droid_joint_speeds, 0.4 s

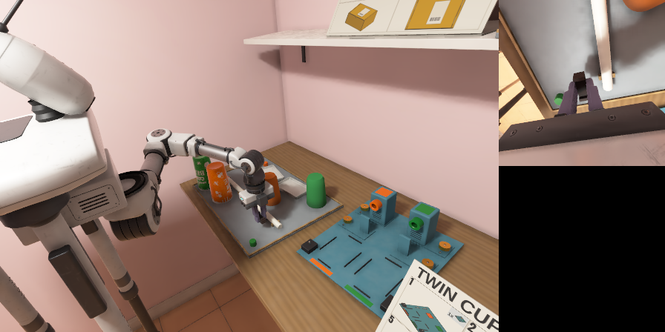R joints -68 99 93 129 -96 -82 30, 612 25 865, 0 0 -100, 100 0 0, 17. Torso joints 596. Base. Camera 271 -697 1508, 37 80 -48, 86 -49 -15

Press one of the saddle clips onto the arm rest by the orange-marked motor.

[0.68, 0.05, -0.06, -0.61, -0.13, -0.11, -0.14, 1.00, 0.001, 0.000, 0.000, 0.000]
